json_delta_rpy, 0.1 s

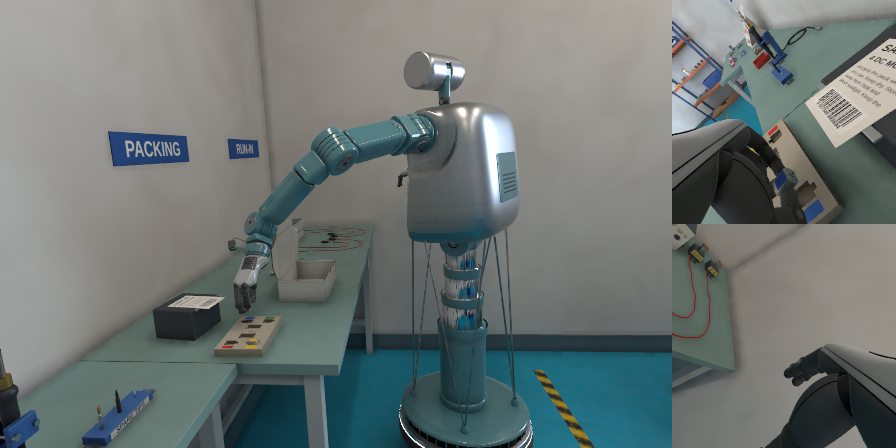R 480 -481 221, 23 -39 -89, 94 -17 31, 96, tips 15 -12 123, 21 106 124, 4 106 125. L 242 741 45, 3 2 -100, 55 -84 0, 6, tips 18 -31 106, 18 -61 108, 7 -45 65. Base. Camera -555 1322 421, 64 -75 -17, -77 -64 -6

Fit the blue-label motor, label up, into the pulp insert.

{"left": {"position": {"x": 0.2, "y": 0.1, "z": -1.6}, "grip": 0.05, "middle": {"middle_x": 0.0, "middle_y": 0.2, "middle_z": 1.2}}}
